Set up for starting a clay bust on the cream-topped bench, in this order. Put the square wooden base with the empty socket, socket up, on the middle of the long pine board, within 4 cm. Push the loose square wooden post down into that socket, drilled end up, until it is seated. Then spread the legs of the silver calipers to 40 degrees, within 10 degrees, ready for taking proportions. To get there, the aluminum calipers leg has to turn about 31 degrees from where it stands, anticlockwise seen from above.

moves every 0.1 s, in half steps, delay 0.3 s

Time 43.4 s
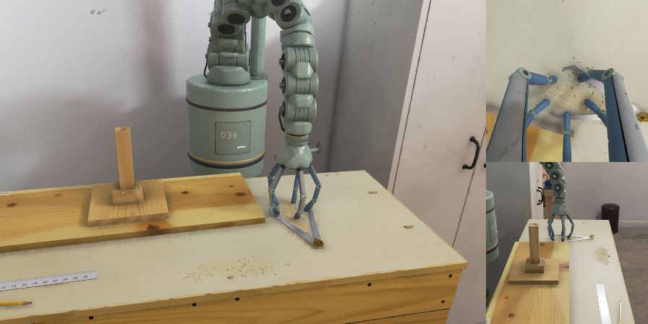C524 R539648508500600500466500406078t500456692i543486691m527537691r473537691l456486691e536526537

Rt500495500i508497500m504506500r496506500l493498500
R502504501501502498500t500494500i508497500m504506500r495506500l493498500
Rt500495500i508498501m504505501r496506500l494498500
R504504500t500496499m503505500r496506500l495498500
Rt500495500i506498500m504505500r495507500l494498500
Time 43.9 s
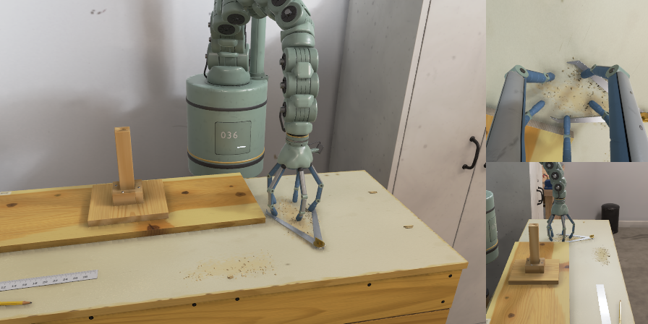C524 R539648508500600500466500406096t500449692i553483691m533545691r467545691l446483691e536526537

R503504499500502500500l496499500
Rt500496500i508498500m503505500r496505500l495498500
R502502501t500497500
R504502500
Ri503499500m499499500r500501500l500500501
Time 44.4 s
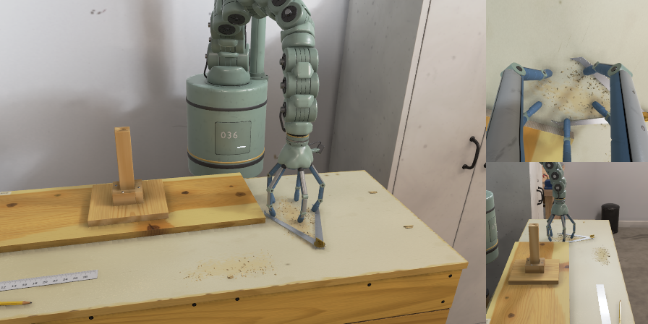C524 R539648508500600500464500407112t500441692i560481691m537552691r462552691l440481691e536526537

Ri502500501m498497501r501499501
Ri501500501m497496501r502498501l503501501
Ri499500500m497496500r503496500l504501500
Rm497496500r503496500l505502500
Ri498501500r503496500
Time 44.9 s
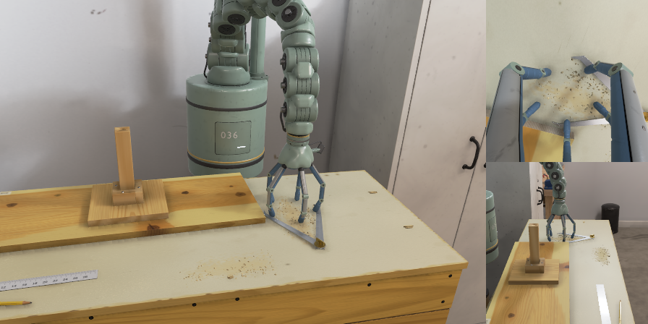C524 R539648508500600500464500407116t500439692i562480691m539553691r461554691l437479691e536526537

Ri497501500m498497500l505502500
R500496500r502497500
R500480500i496501500l504501500
R503462499t500493500i505498500m505506500r496506500l493498500
R502448501498500499500t500489500i509497500m507510500r493510500l488496500
R499436502
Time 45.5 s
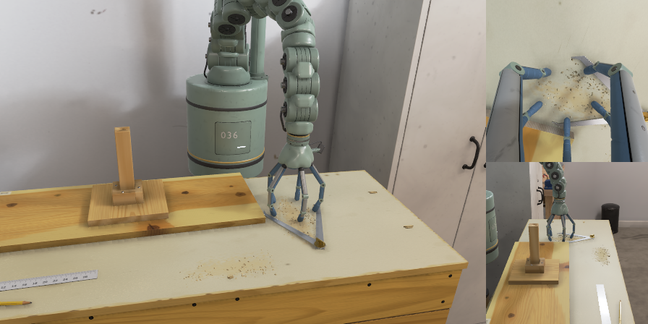C524 R539647508500600500464500407108t500439692i560480691m535548691r465549691l443481691e537525538

R497418501496500498500
R500412500495500497500
R502412501495500497500
R499428502
R497448501497500501500
